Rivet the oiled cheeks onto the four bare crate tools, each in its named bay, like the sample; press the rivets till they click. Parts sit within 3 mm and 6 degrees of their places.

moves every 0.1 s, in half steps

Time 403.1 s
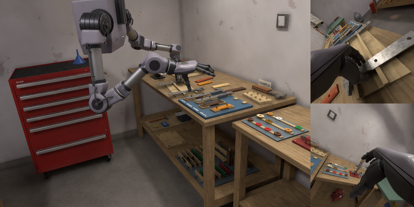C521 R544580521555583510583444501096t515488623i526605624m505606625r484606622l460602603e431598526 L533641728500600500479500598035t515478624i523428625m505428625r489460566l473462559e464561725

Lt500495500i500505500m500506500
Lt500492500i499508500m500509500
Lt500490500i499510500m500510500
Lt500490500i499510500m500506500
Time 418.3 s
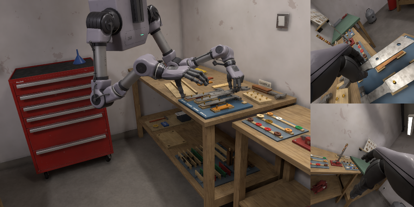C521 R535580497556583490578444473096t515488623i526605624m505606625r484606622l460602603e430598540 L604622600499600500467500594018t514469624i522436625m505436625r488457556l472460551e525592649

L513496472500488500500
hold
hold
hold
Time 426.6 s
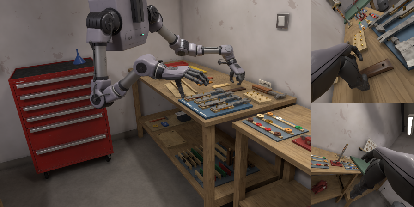C521 R535580497556583491578444473096t515488623i526605624m505606625r484606622l460602603e430598540 L628637671500600500453500588027t515483609i524424610m505456574r489460566l473462560e541572693

hold
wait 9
L500520500
L500540500
L499552498
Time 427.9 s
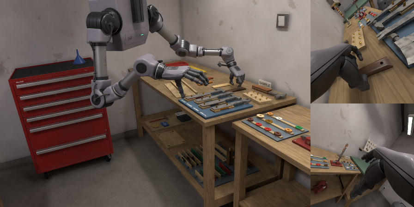C521 R535580497556583491578444473096t515488623i526605624m505606625r484606622l460602603e430598540 L628643671500600499453500588027t515483609i524424610m505456574r489460566l473462560e542573691

L500548500
L500536500
L500524500
L500514500
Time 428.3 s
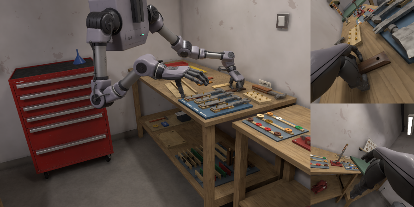C521 R535580497556583491578444473096t515488623i526605624m505606625r484606622l460602603e430598540 L628650671500600499453500588027t515483609i524424610m505456574r489460566l473462560e544573685

hold
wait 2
Lt500495500i500504500
Lt500493500i499507500
L500502500i499510500
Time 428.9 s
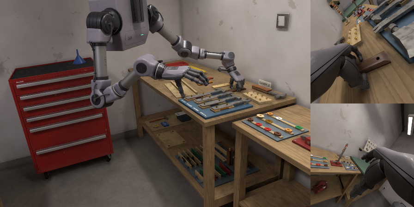C521 R535580497556583491578444473096t515488623i526605624m505606625r484606622l460602603e430598540 L628650671500600500453500588022t516479609i523428610m505456574r489460566l473462560e545573685

Li500505500
Lt500499499i500502499l500500499
L498504501t501492497i500508496m500500497r500500498l500500498
Lt501485495i499514493r500500497l500500497
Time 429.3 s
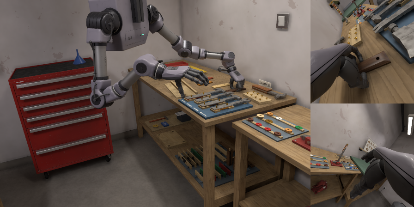C521 R535580497556583491578444473096t515488623i526605624m505606625r484606622l460602603e430598540 L628650671500600500453500588019t515478608i523431609m505456574r489460566l473462559e545573685

Lt502483495i499516493m500500497
L500500500t502482495i499517493m500500497r500500497l500500498
Lm500500497r500500497l500500498
Li499517492m500500497l500500498
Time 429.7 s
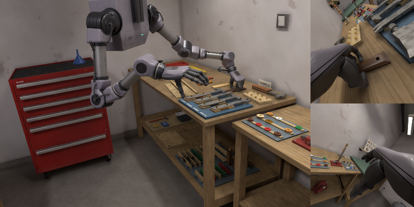C521 R535580497556583491578444473096t515488623i526605624m505606625r484606622l460602603e430598540 L628650671500600500453500588018t515477608i523432609m505456569r489460562l473462556e545573685

Lt503482494m500500497r500500497l500500498
hold
L500492500m500500497r500499497l500499498
L499476498
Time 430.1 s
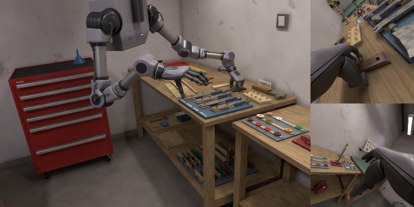C521 R535580497556583491578444473096t515488623i526605624m505606625r484606622l460602603e430598540 L628650671500600500453500588017t515476608i523432609m505456566r489460558l473462554e545573685

L499448498500498500500m500500497r500499498l500499498
L496418495
L486402480
L471408456500498500500m500499499r500498499l500499499
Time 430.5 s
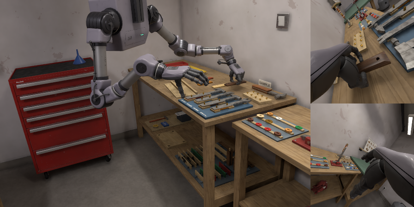C521 R535580497556583491578444473096t515488623i526605624m505606625r484606622l460602603e430598540 L627634669500600500452500588017t515476608i523432609m505456563r488459556l473461552e538573695

L454434431
L443464416
L438484405498498501500
L437496404
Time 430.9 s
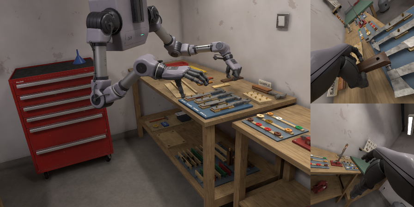C521 R535580497556583491578444473096t515488623i526605624m505606625r484606622l460602603e430598540 L616625653500600501451500587018t515476608i523432609m505455562r488457556l472460551e529576700

L436500402500498500500
L436502402500498500500
L437500404
L437502404499498503500
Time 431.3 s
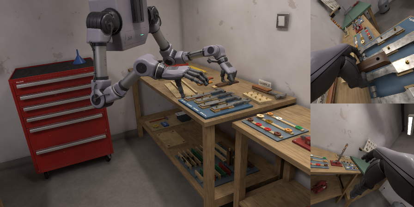C521 R535580497555583491578444473096t515488623i526605624m505606625r484606622l460602603e430598540 L603625633501600501450500586018t515476608i523432609m505455562r488457556l472460551e519588688

L437502404
L436500402500498500500
L445500415
L455500433
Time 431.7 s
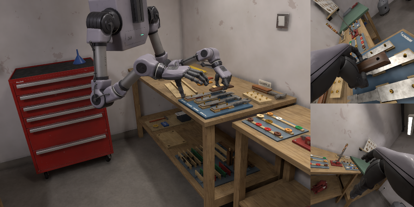C521 R534580497555583490578444473096t515488623i526605624m505606625r484606622l460602603e430598540 L590625613500600500448500586018t515476608i523432609m505455562r488457556l472460551e507598664

L474500459
hold
L498500496
hold
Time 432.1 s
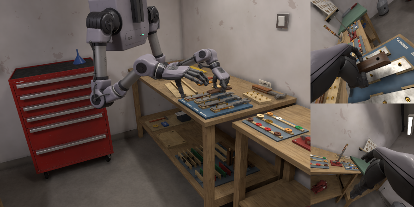C521 R535580497556583491578444473096t515488623i526605624m505606625r484606622l460602603e430598540 L586625608500600501448500586018t515476608i523432609m505455562r488457556l472460551e504599657

hold
hold
hold
L500500500500498500500
hold
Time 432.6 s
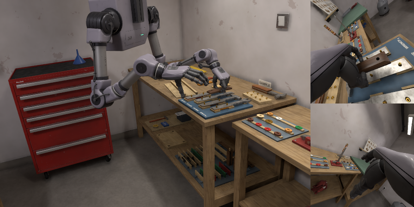C521 R535580497556583491578444473096t515488623i526605624m505606625r484606622l460602603e430598540 L586625608500600500448500585018t515476608i523432609m505455562r488457556l472460551e504599657

hold
hold
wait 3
L483512497
L466524494
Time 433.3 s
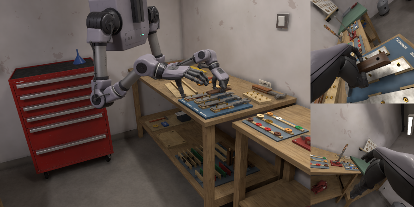C521 R535580497556583491578444473096t515488623i526605624m505606625r484606622l460602603e430598540 L584627608500600500448500585018t515476608i523432609m505455562r488457556l472460551e502599656

L451534490498498501500
L453538489
L464542493
L479540497
